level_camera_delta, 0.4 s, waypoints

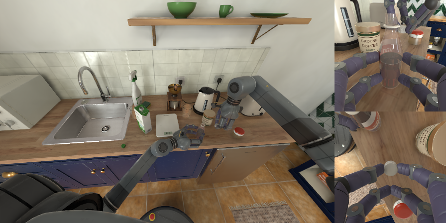R 321 509 437, 1 100 1, 25 -1 97, 16, tips 22 -16 175, 22 19 175, -22 6 174, -22 -6 174. L 190 562 418, 85 21 49, 50 1 -87, 36, tips 22 28 175, 22 -27 175, -22 -23 176, -22 24 175. Camera 610, 0 67 74, 100 0 0

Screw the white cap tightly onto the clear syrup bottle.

R432428496499447500486t500530483i500457475m500460472r500539472 L500500500500500500485t500487495i500521493m500520493r500480493
